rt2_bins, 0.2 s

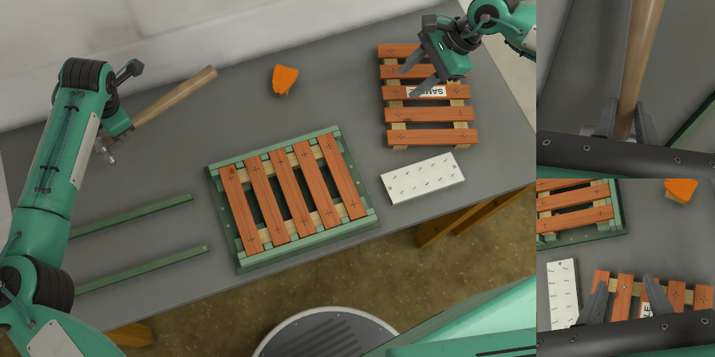R 550 -372 153, 7 49 -87, 99 -14 0, 48. L 746 200 84, 0 0 -100, -98 -20 0, 23. Base. Camera 198 132 1060, 30 -16 -94, -45 -89 0

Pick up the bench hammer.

0 128 128 128 128 128 128 143 105 123 136 128 127 152 252 128 128 128
